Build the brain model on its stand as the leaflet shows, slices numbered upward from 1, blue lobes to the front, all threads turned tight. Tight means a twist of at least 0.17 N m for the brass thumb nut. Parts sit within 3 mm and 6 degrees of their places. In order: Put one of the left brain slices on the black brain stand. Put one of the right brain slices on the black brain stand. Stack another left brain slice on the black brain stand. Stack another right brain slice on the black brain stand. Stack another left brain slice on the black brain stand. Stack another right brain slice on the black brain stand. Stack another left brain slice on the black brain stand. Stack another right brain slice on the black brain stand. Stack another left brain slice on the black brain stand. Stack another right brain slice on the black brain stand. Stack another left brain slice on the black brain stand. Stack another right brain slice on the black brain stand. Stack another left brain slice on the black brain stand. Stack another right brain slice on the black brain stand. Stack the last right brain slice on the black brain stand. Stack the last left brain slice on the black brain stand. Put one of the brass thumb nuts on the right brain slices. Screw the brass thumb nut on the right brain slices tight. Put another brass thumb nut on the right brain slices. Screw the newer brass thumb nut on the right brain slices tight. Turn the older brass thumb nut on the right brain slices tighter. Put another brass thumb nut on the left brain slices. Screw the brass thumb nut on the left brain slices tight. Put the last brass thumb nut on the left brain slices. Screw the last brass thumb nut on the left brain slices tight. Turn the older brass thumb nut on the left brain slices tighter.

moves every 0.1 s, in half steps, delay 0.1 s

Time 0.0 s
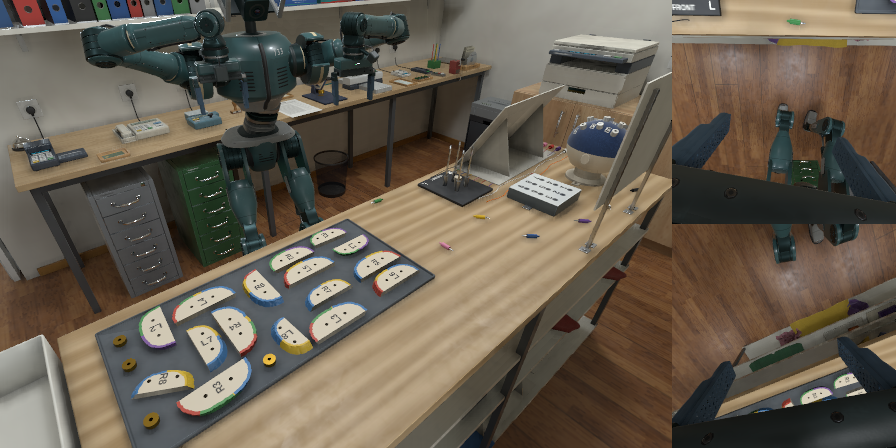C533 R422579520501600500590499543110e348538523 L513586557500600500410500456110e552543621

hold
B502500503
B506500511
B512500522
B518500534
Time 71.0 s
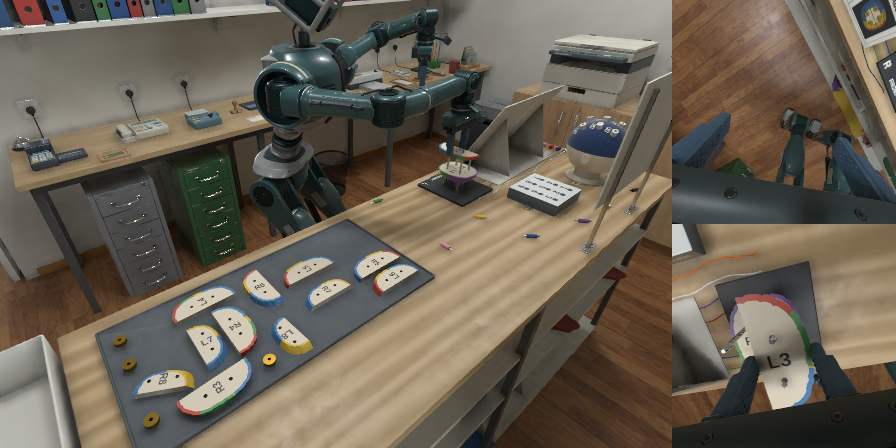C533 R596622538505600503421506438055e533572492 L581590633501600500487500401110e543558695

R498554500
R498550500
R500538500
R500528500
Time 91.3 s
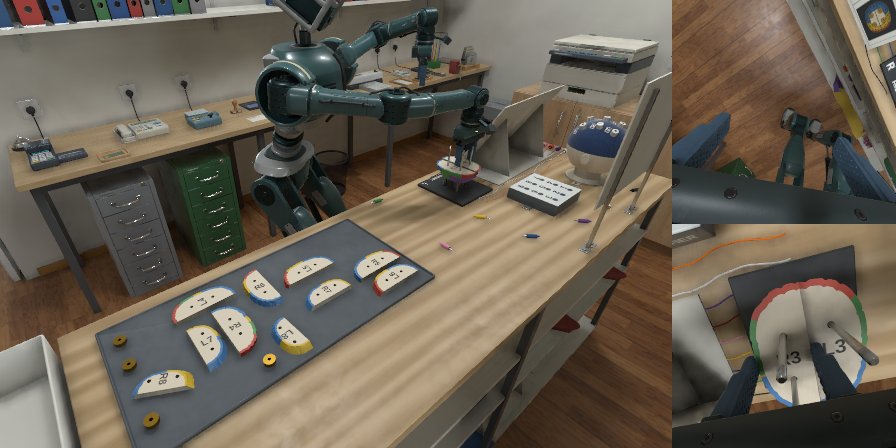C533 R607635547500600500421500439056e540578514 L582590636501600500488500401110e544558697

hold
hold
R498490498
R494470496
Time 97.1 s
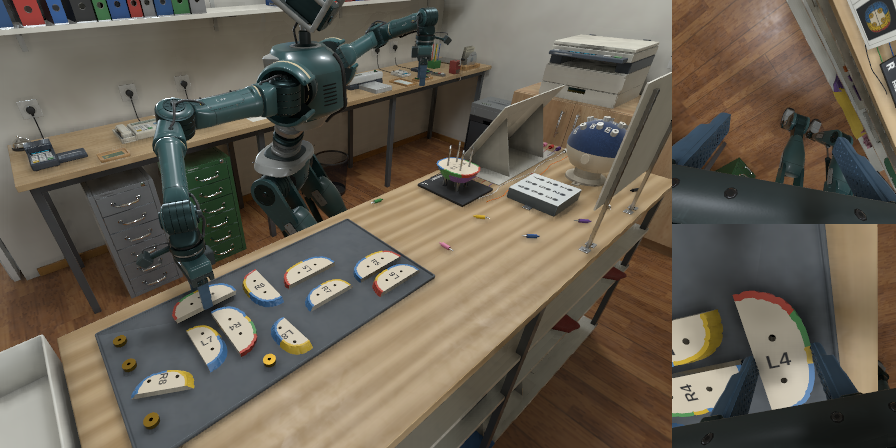C533 R422651409500600500438500578057e403572477 L582590635501600500488500401110e544558697

R589470552502480500500
R606474561502476500500
R612474565500474498500e504492496
R612474565500474498500
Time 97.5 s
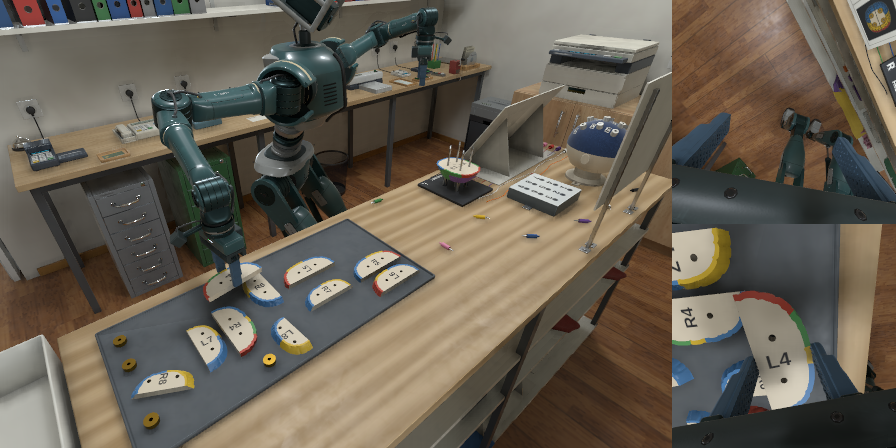C533 R440644419499600500427500569057e402567479 L582590636501600500488500401110e544557697

R614476565502474498500
R614476565502474500500e525500469
R612474567502474500500e533504463
R612474569502474498500e543508457
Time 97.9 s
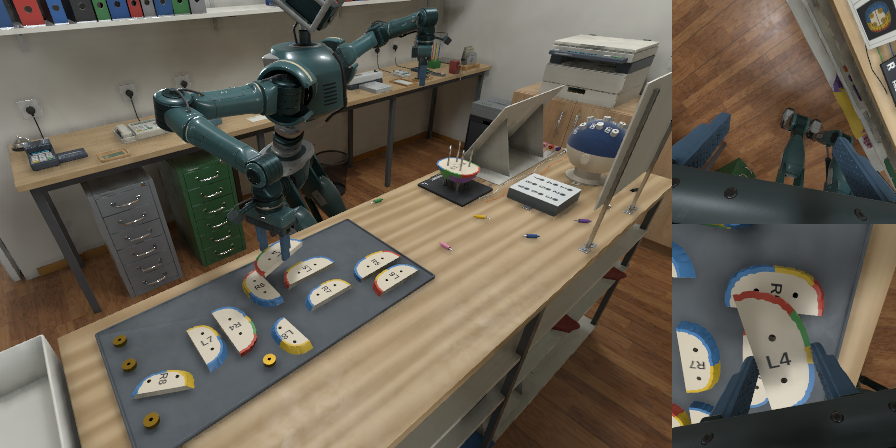C533 R465638433500600500415500553057e406566475 L582590636501600500488500401110e544557697

R610476571502474498500e555510451
R608476571500474500500e565512446
R606474573500474500500e573514446
R604474575500474500500
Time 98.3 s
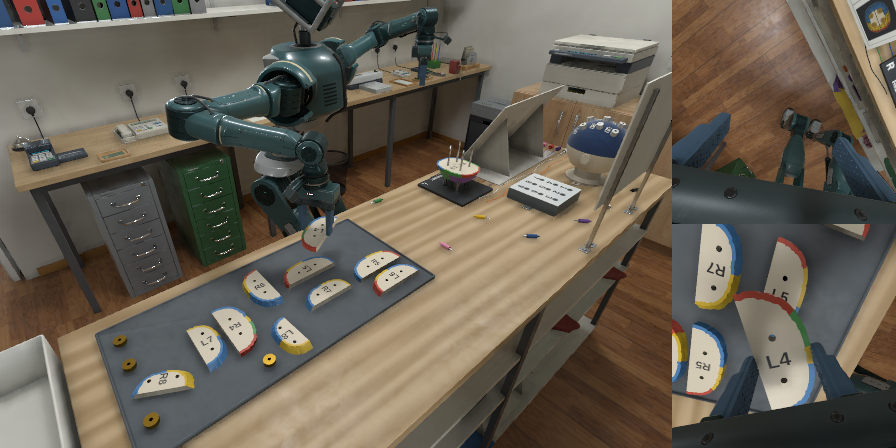C533 R490633449500600500406500534057e417568464 L582590635501600500488500401110e544557697

R602476577502474500500
R600476579502474498500
R598476581500474498500
R598474583500474500500e629512471
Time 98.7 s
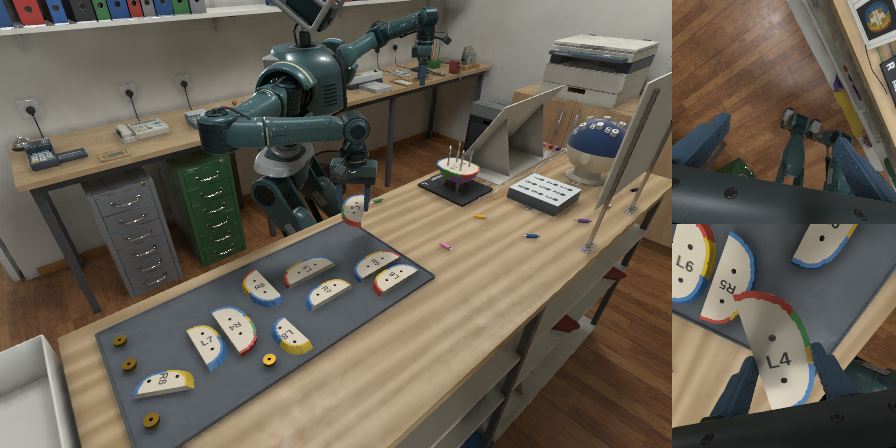C533 R513627466500600500401500515057e439572453 L582590635501600500488500401110e544558697

R598474585500476500500e638504484
R596476588500476498500e636500498
R592476590502474498500e632502513
R592476590502474500500e635496526
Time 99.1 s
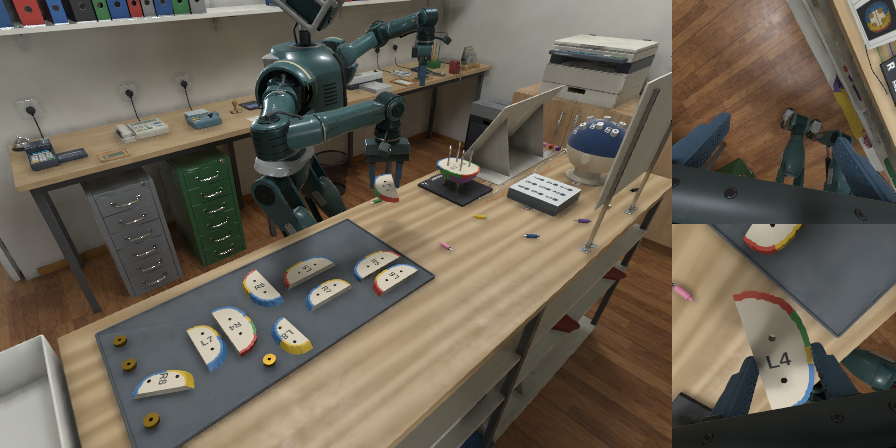C533 R535621485500600499400500495057e470574449 L582590636501600500488500401110e544558697

R592476590500474500500
R592474590500474498500
R592476590500476498500
R594478590500474498500
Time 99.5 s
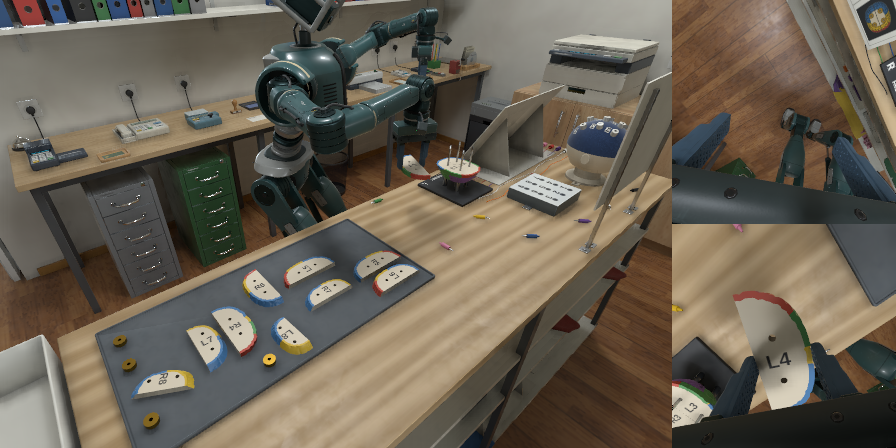C533 R556616505500600500403500475057e499572458 L582590636501600500488500401110e544558697

R596484590500472498500
R598490587502470498500
R596498580502470498500
R590506570500472498500
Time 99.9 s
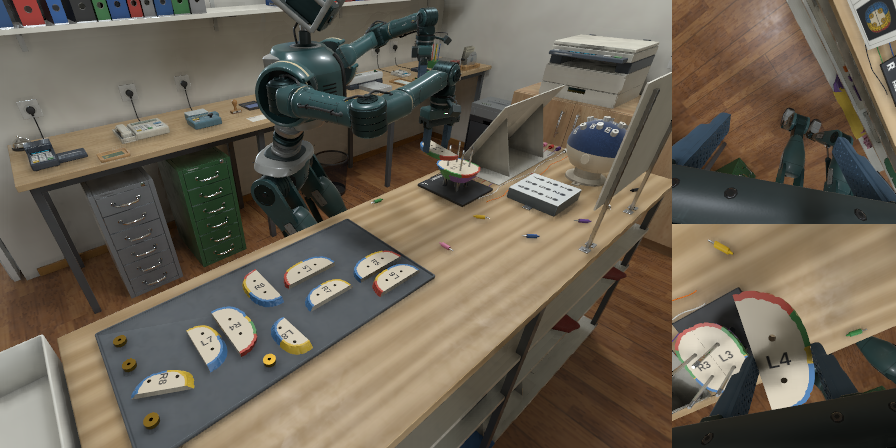C533 R577612525499600500410499455057e522570476 L582590636501600500488500401110e544558697

R573510554500476498500
R555508539500482498500
R535506521500488498500
R514504508
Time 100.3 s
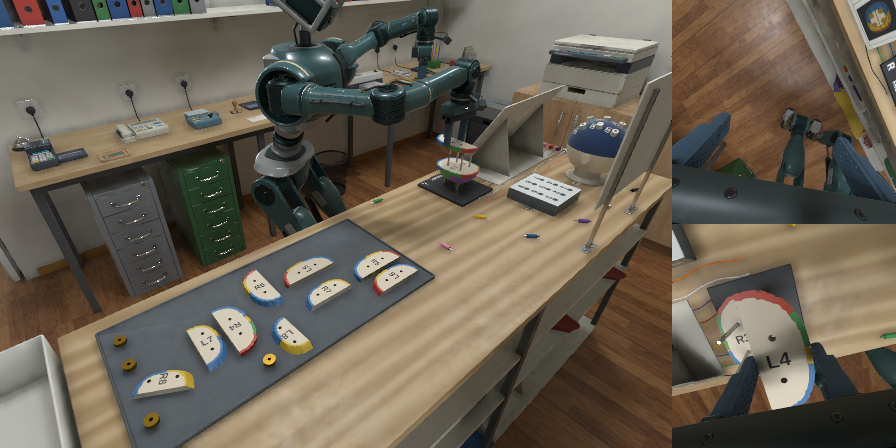C533 R593614538499600500420499440057e534569494 L582590636501600500488500401110e544558697

hold
R500500498
hold
hold
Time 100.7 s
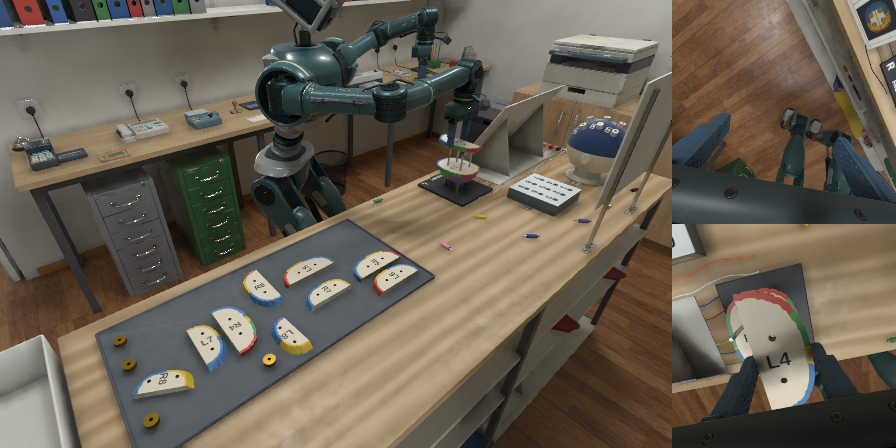C533 R595614539500600500421500438057e534570496 L582590636501600500488500401110e544558697

hold
R500502498
R502504498
R502506498
R500508500
R500510500
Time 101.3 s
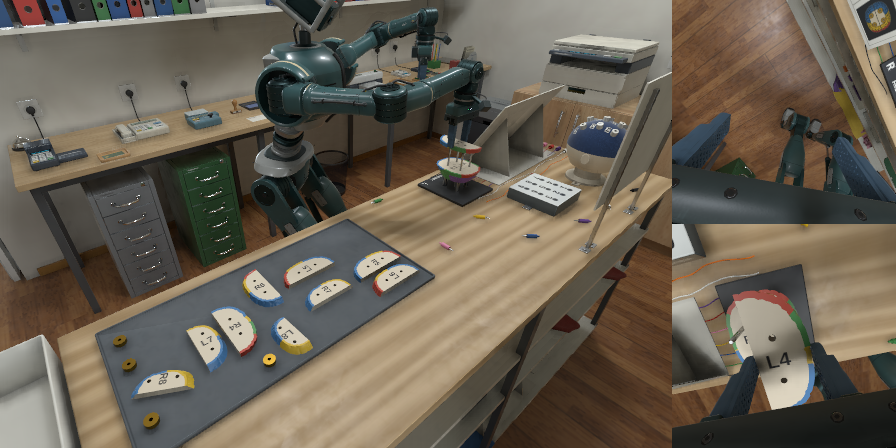C533 R595615538500600500421500438057e534570496 L582590636501600500488500401110e544558697

R500512500
R500512500
R500510500
R500510500
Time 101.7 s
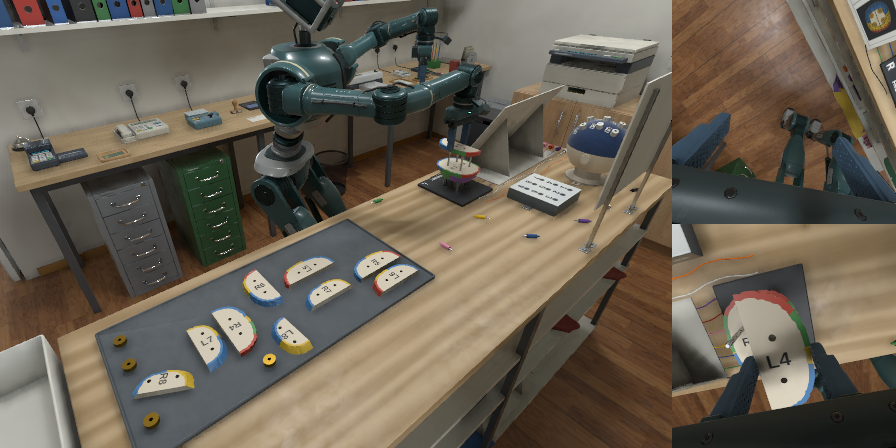C533 R595618538500600500421500438057e534571496 L582590636501600500488500401110e544558697

R500510500
hold
hold
hold
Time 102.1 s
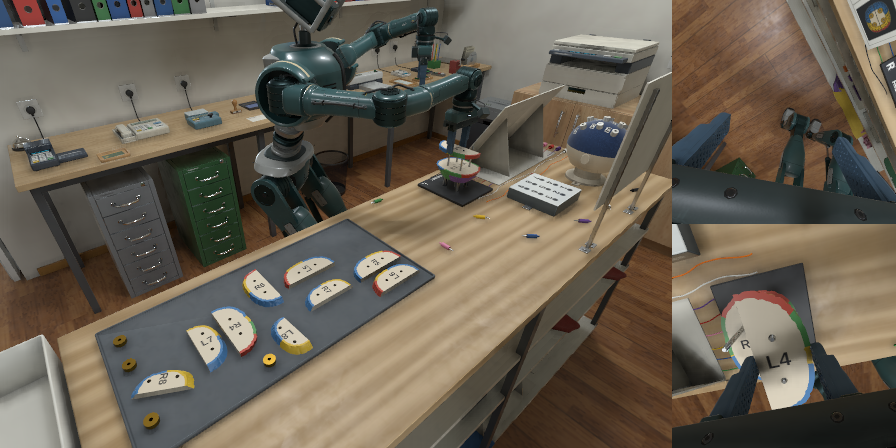C533 R595620538500600500421500438057e534572495 L582590636501600500488500401110e544558697

R500520500
R500544500
R498554500
R498550500
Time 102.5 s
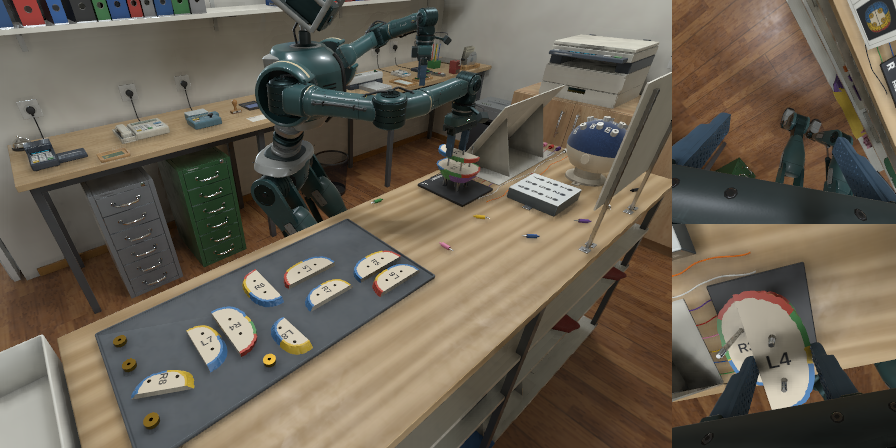C533 R596624538500600500421500438057e534575495 L582590636501600500488500401110e544558697

R500538500
R500524500
R500510502
hold
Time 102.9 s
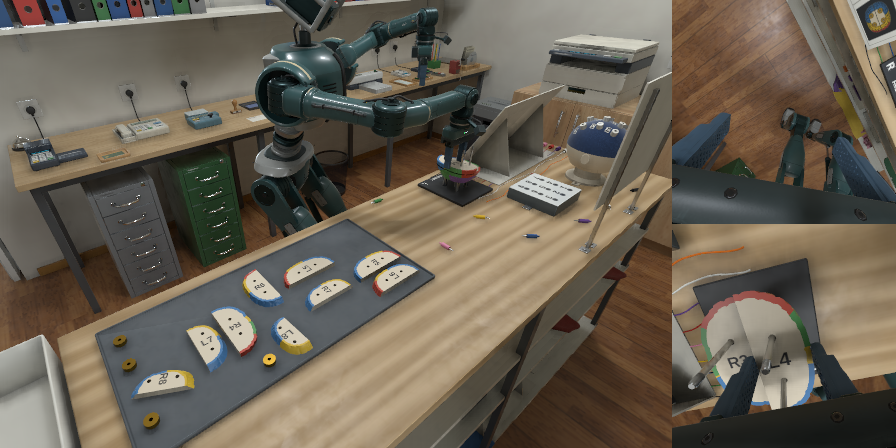C533 R595633538500600500421500438057e534579495 L582590636501600500488500401110e544558697

R500500500
hold
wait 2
R500500500500500500510
R500500500500500500509
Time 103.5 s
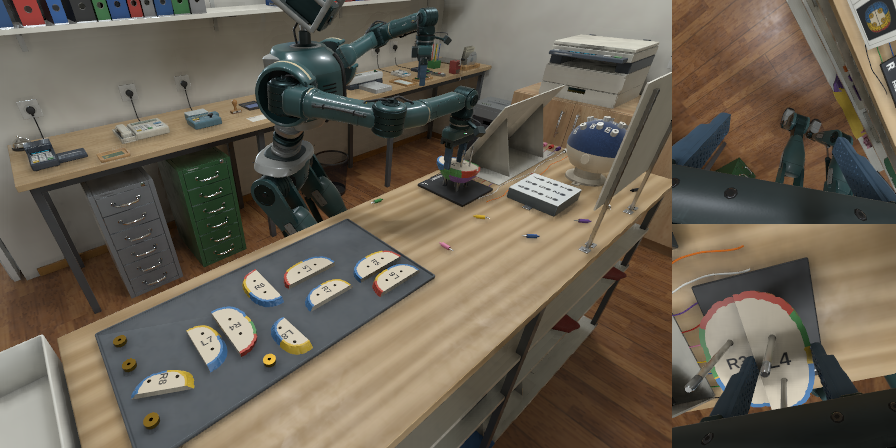C533 R595633538500600500421500438057e534579495 L582590636501600500488500401110e544558697

hold
hold
R498488498
R494468496
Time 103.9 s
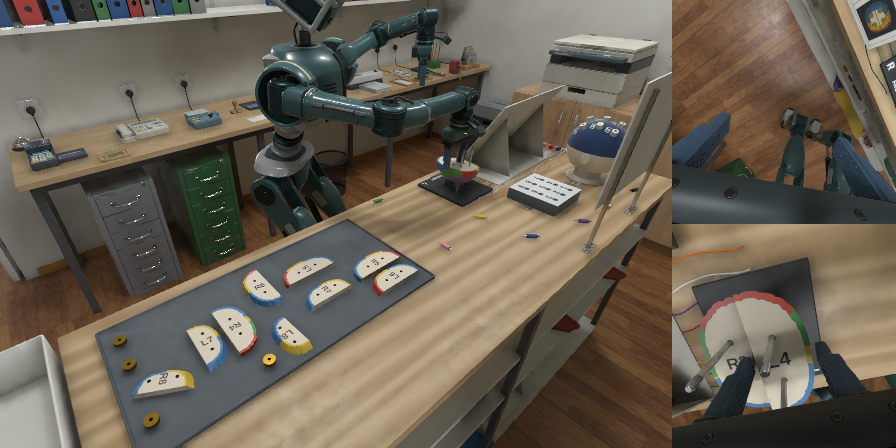C533 R595633538500600500421500438066e534579495 L582590636501600500488500401110e544558697

R475464481
R445478457
R422492434
R412500420
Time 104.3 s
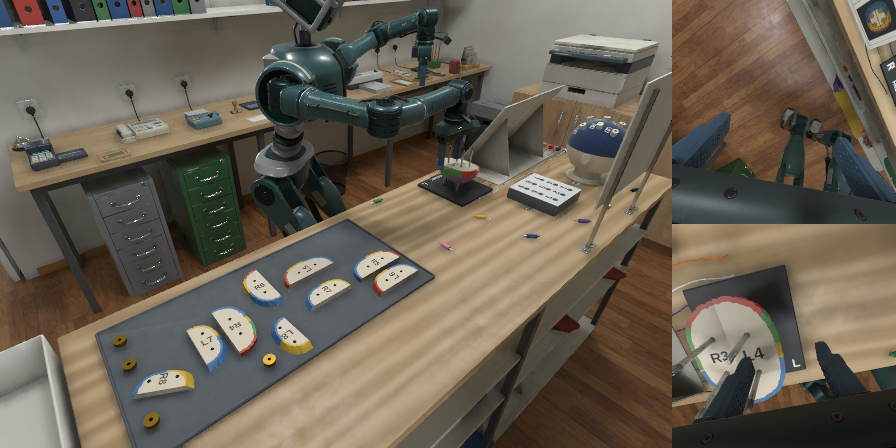C533 R587627532500600500421500438066e530577487 L582590636501600500488500401110e544558697

R408506414
R408510410
R410512408
R412514408
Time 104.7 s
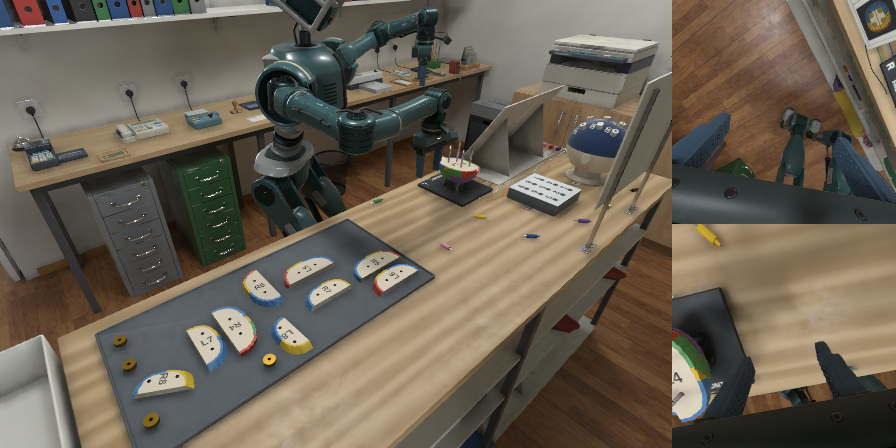C533 R567628512501600500421501438066e512578466 L582590636501600500488500401110e544558697

R412512410e390492441
R412512408
R412512408
R412512408
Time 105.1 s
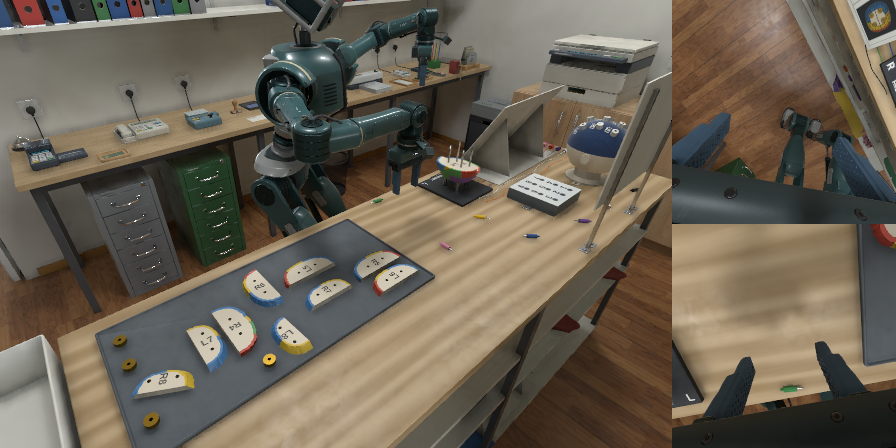C533 R547631492501600500421500438066e487577453 L582590636500600500488500401110e544558697

R412512408
R412512410
R412512410
R414512410
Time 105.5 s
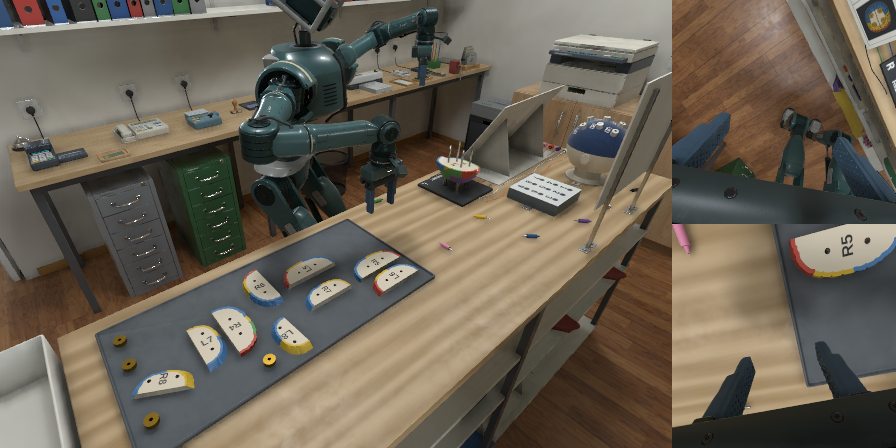C533 R527634472500600500421500438066e459575449 L582590636501600500488500401110e544558697

R414510408
R414510408
R412512410
R412512410e429488532
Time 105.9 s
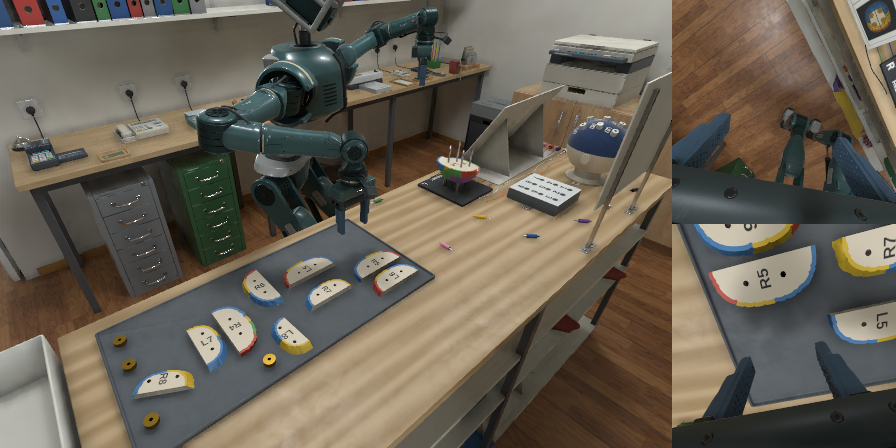C533 R507636452500600500421500438066e435571454 L582590636501600500488500401110e544558697

R412512408
R416512408
R412512408
R414510410e472494519
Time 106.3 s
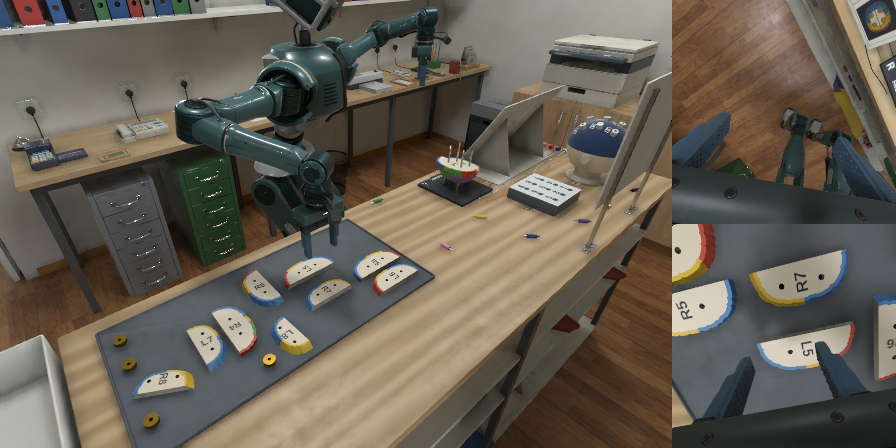C533 R488639432501600500421501438066e422568461 L582590636501600500488500401110e544557697

R414510408e482500512
R414512408e490506506
R412512408
R412512408
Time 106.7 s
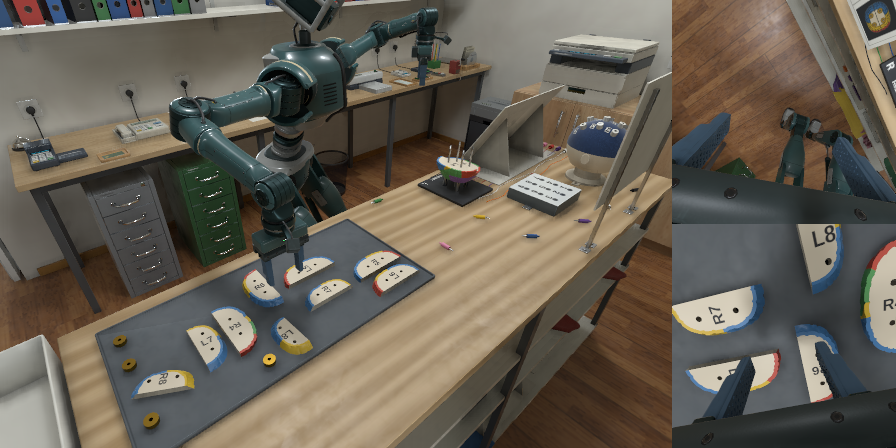C533 R468642412501600501421501438066e417568464 L582590636501600500488500401110e544557697

R418512414
R430512424498498502500
R444516439
R463522461e526516481
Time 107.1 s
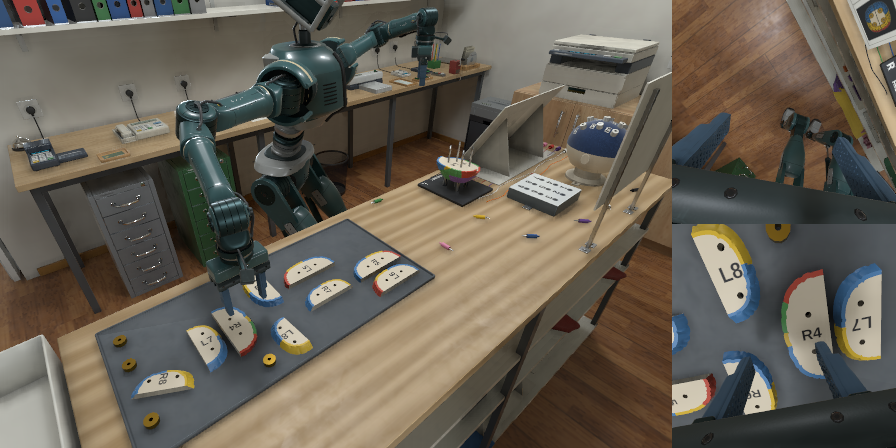C533 R450645394501600500422501438066e422569461 L582590636501600500488500401110e543557697

R481518478e516514490
R494508490500500500500
hold
hold
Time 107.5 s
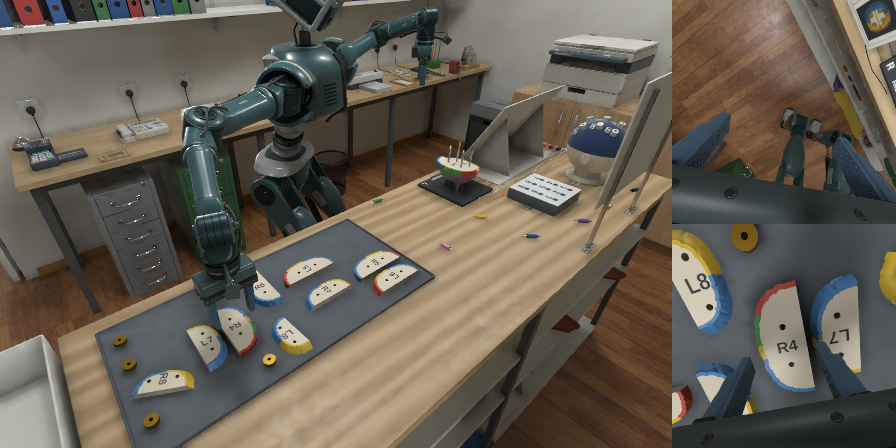C533 R446647390501600500422501438066e426571459 L582590636501600500488500401110e544558697

R516512514502500496500
R531522525506502492500
R529524521506502494500
R516522514504500496500
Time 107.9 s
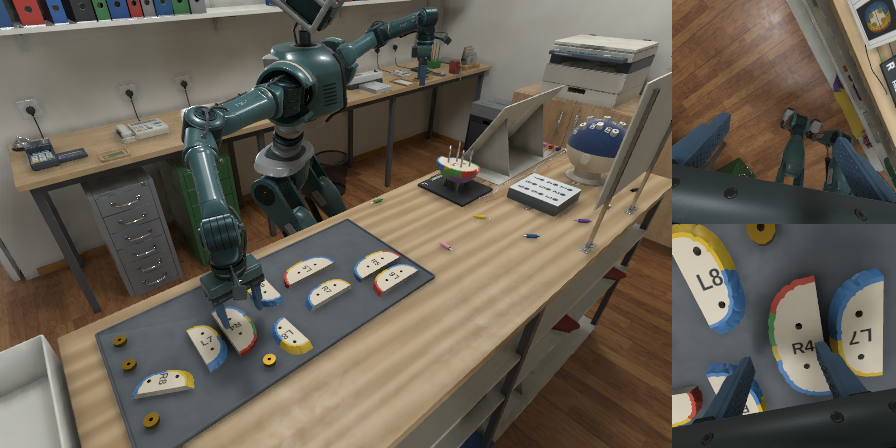C533 R450651393504600503421505439066e425572459 L582590636501600500488500401110e544558697

R508514508
R506508504
R508504504
R510502506
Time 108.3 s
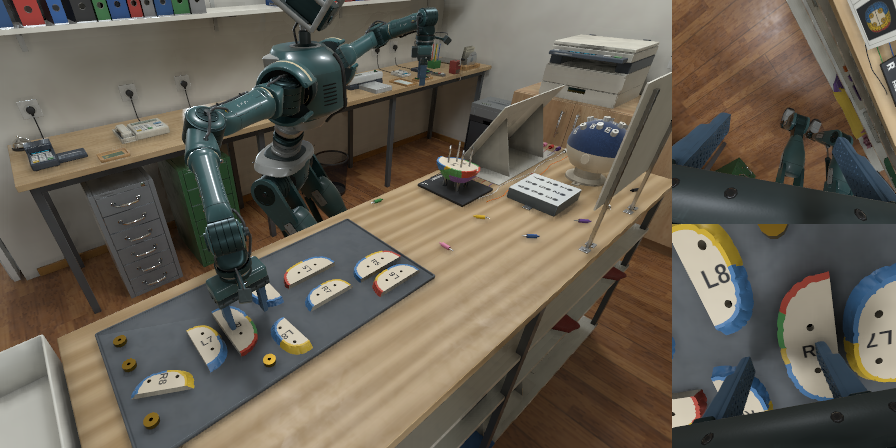C533 R452653394505600503421506439066e426572459 L582590636501600500488500401110e544558697

R500492500500500500500
R488484492498500502500
R478482483496500506500
R471488477494500508500
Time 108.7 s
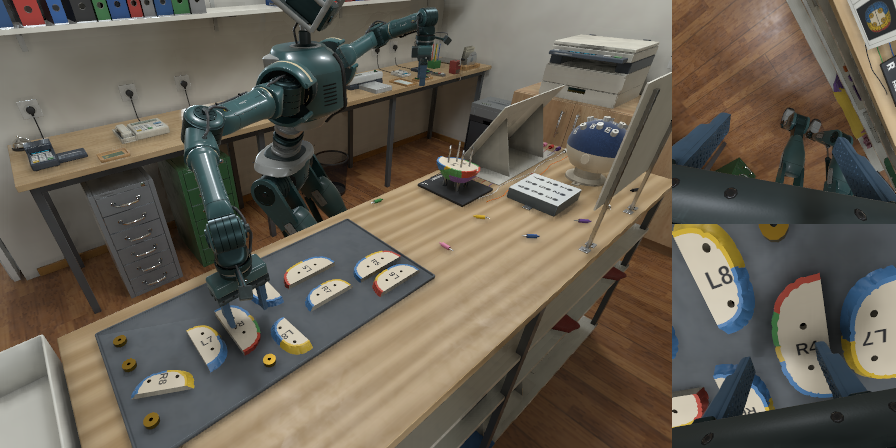C533 R451651394504600502421504438066e425571459 L582590636501600500488500401110e544558697

R482496484496500506500
R494498494
hold
hold
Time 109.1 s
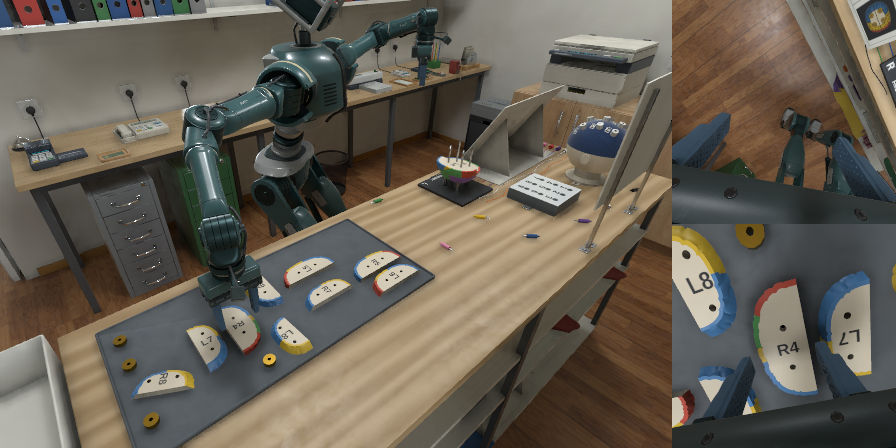C533 R448649391500600500421500438066e426571459 L582590636501600500488500401110e544558697

R502512500
R502524500
R502526500
R500520500
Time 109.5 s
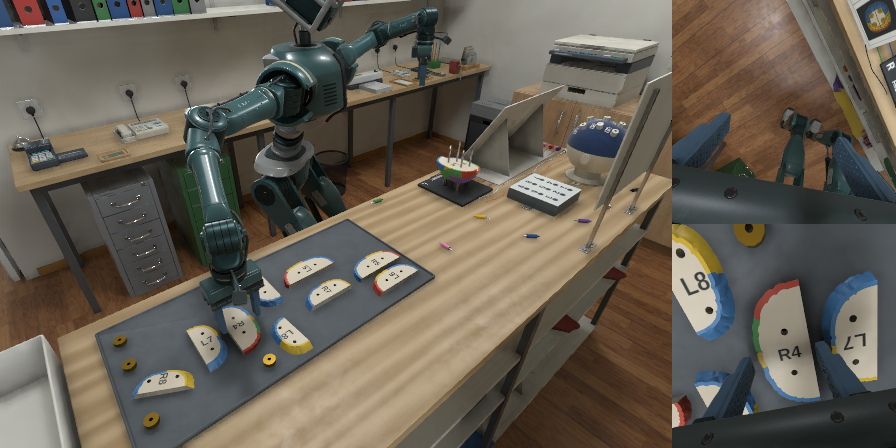C533 R448653391500600500421500438066e427571458 L582590636501600500488500401110e544558697

R498512500
hold
hold
hold
R500500500500498500460
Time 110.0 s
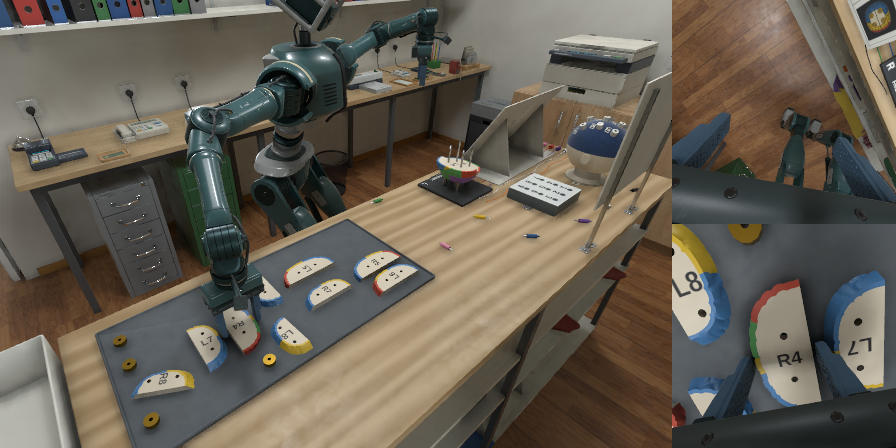C533 R448655391500600500421500438066e428572457 L582590636501600500488500401110e544558697

R500500500500498500460
R500500500500500500460
R500500500500500500490
R502488502500500500490
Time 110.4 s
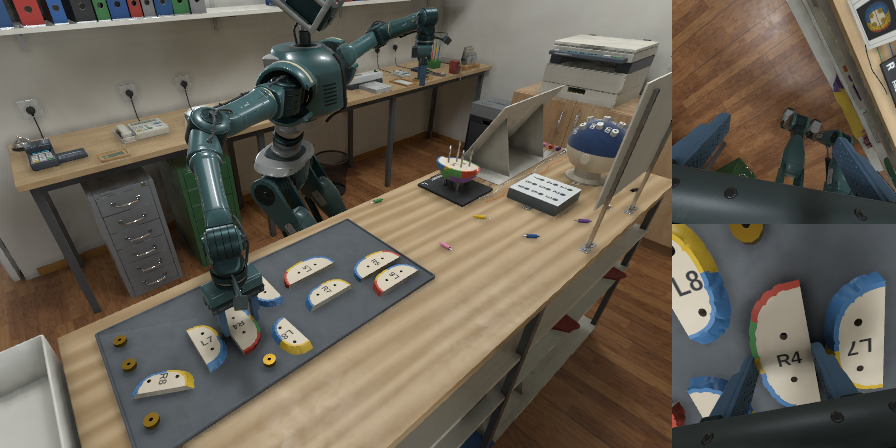C533 R448655391500600500422500438057e428572457 L582590636501600500488500401110e544558697

R504466504500500500490
R521456519e470496515
R547462547
R570470568
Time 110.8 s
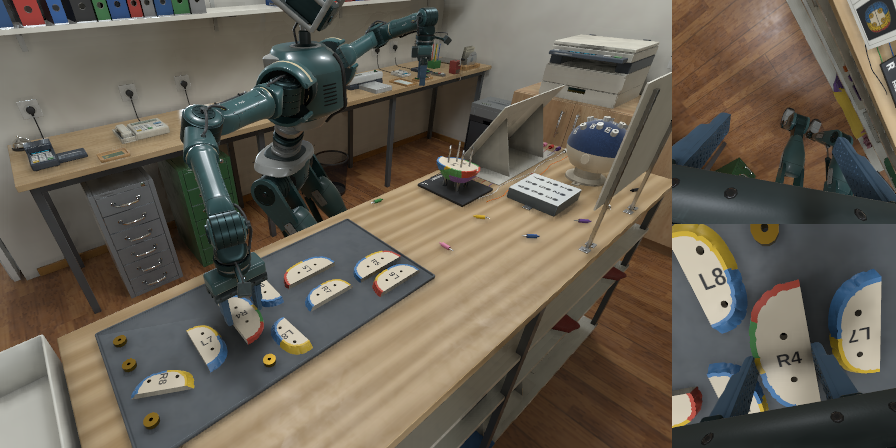C533 R452648394500600500422500438056e425571459 L582590636501600500488500401110e544558697

R580474582
R586474588
R588474590e488498508
R588476590
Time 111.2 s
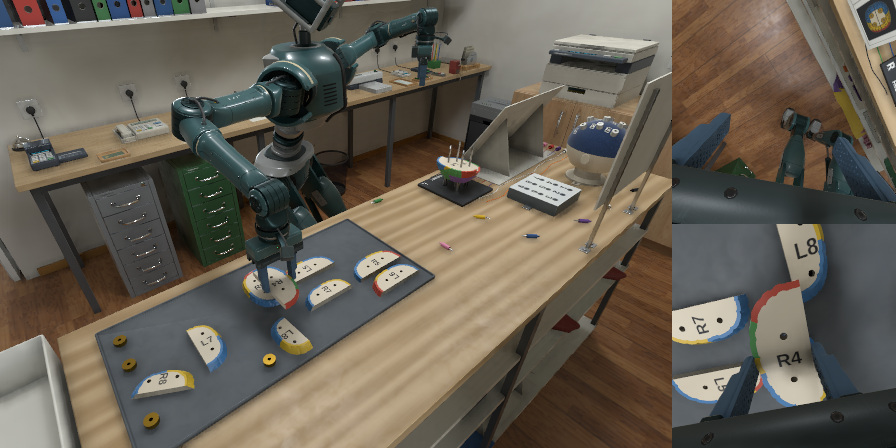C533 R470642412499600500422499438056e419568463 L582590636501600500488500401110e544558697

R590476590
R590476592
R588474590500500498500
R588474590
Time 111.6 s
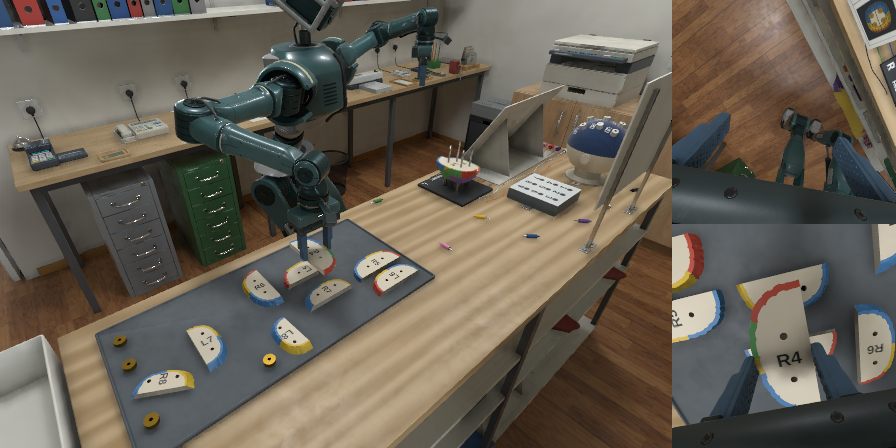C533 R490636432500600500422499438056e421568462 L582590636501600500488500401110e544557697

R588476590
R588476590
R588476588
R586474588
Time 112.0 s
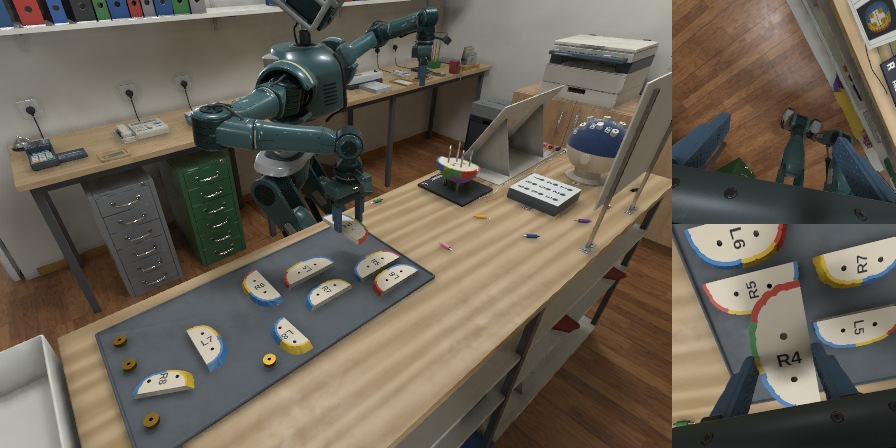C533 R509631451500600499422499438056e432570456 L582590636501600500488500401110e544557697

R586474588
R588474588
R588476590502502500500e618510487
R588476588e618500497
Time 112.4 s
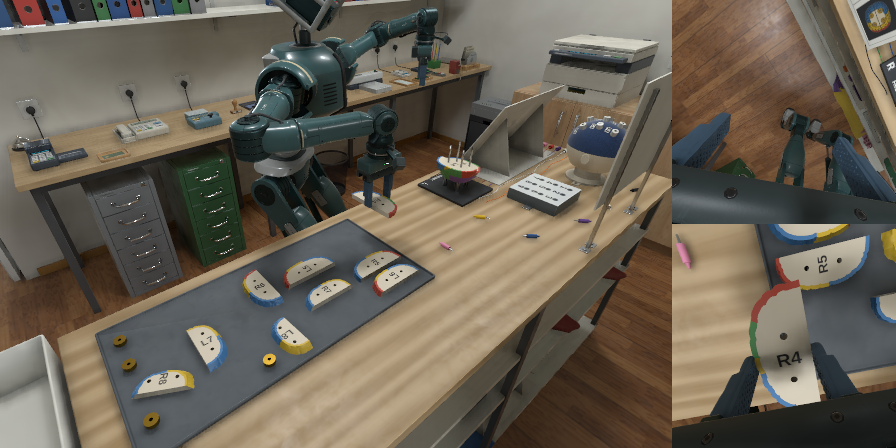C533 R529625471500600500422500438056e454574450 L582590636501600500488500401110e544557697

R586474588
R586474590
R588474588
R588474588
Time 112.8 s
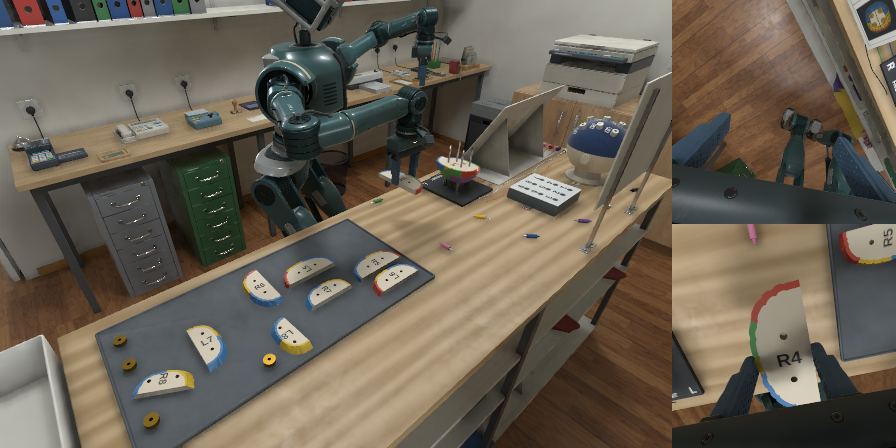C533 R549619491499600500421500438056e482574451 L582590636501600500488500401110e544557697

R588476588
R588476588
R588478588e600480571 Le500502500
R588484590
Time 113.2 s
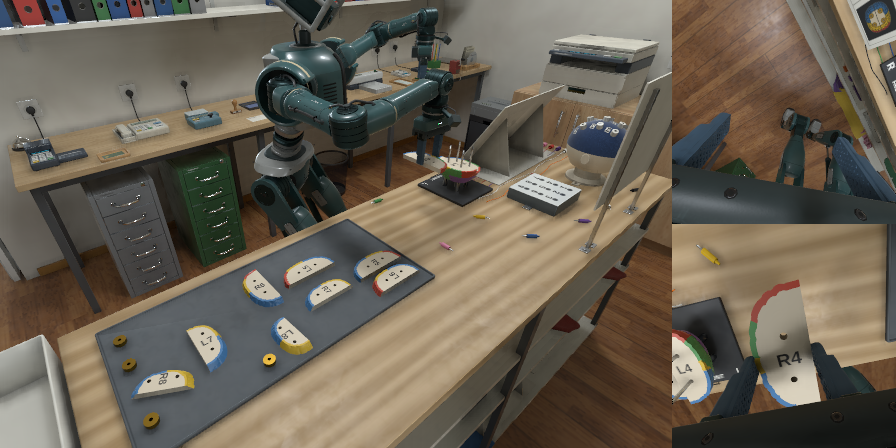C533 R569614510499600500421499438056e508573463 L582590635501600500488500401110e544557697

R590488590
R592496588
R592504586
R588510582
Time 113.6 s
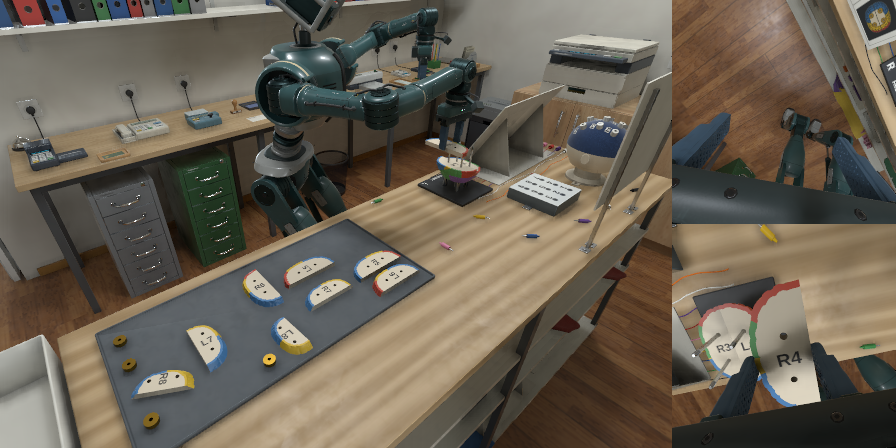C533 R589612530499600500421499439056e528569483 L582590636501600500488500401110e544558697

R580510574
R564508558
R547506541
R531502523
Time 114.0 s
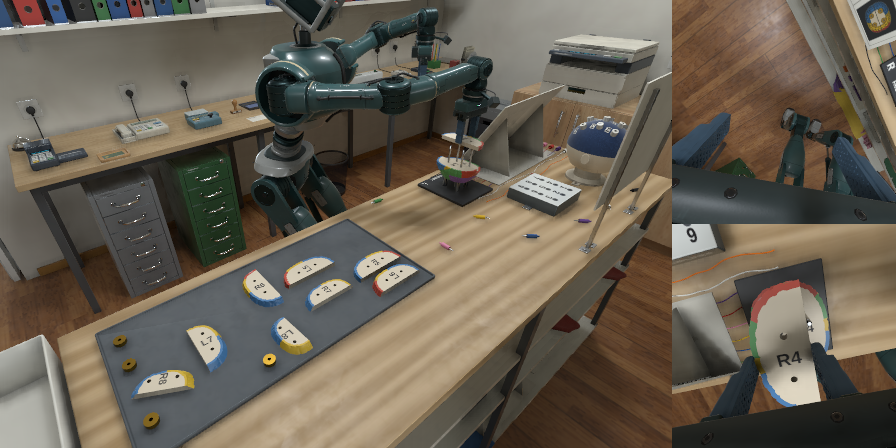C533 R604614546499600500421499438056e539568508 L582590636501600500488500401110e544558697

R514500508
hold
hold
hold
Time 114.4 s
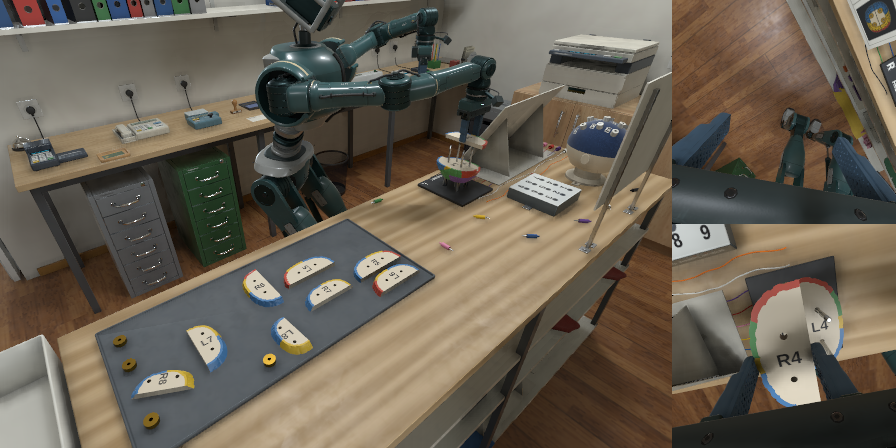C533 R607614547500600500421500438056e540568515 L582590635501600500488500401110e544558697

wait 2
R498504500
R498506500498500498500
R500508500
R500510500500500500500
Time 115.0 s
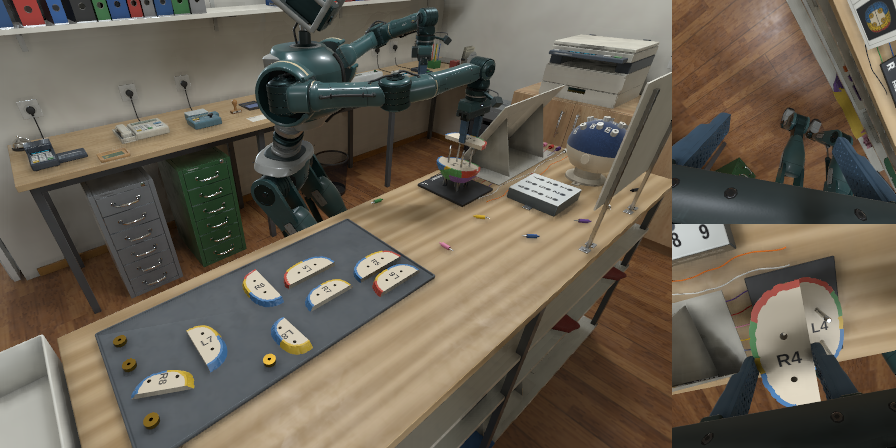C533 R607615548500600500421500438056e540568515 L582590636501600500488500401110e544558697

R500512500
R500510500
R500510500
R498510500
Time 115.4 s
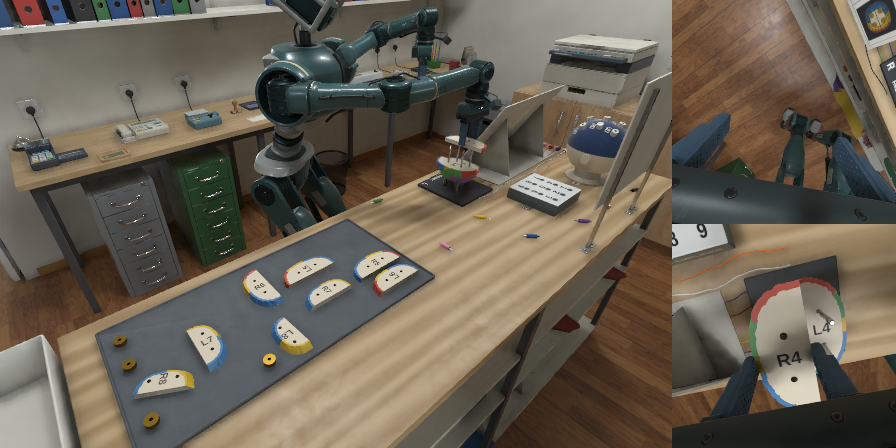C533 R607617548500600500421500438056e540570514 L582590636501600500488500401110e544558697

R498512500
R500510500
hold
hold
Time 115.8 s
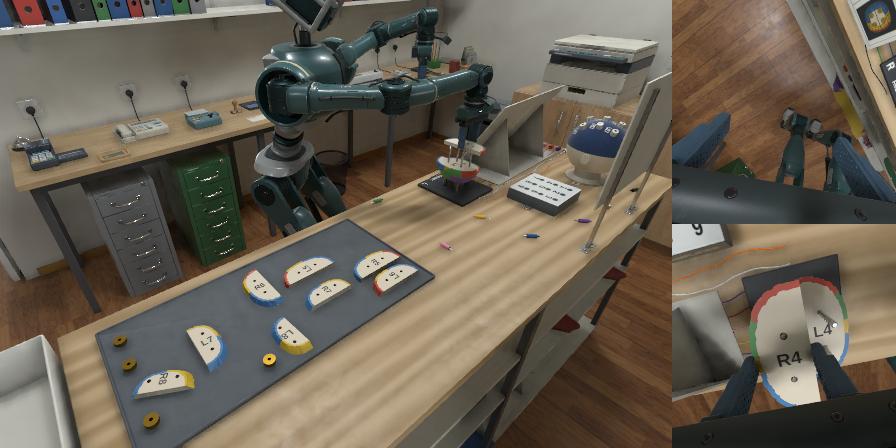C533 R607620548500600500421500438056e540571514 L582590636501600500488500401110e544558697

R500500500
hold
R500504500
R500518500
R500536500
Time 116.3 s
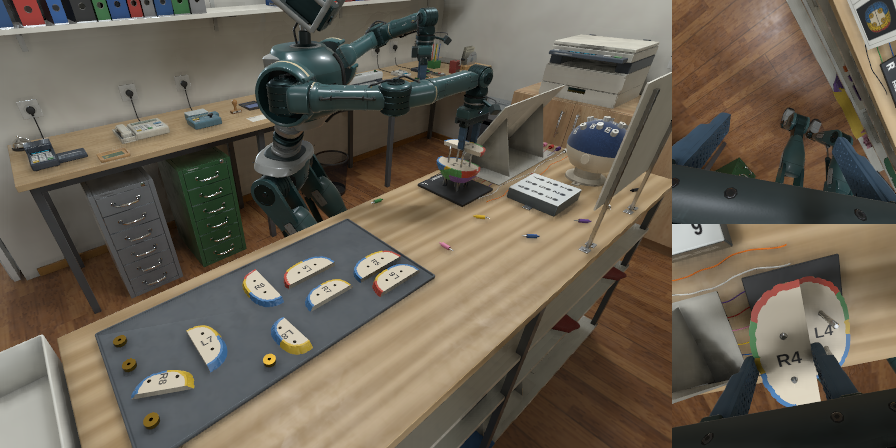C533 R607621548500600500421500438056e540571514 L582590636501600500488500401110e544558697

R500544500
R500544500
R500534500
R500522500
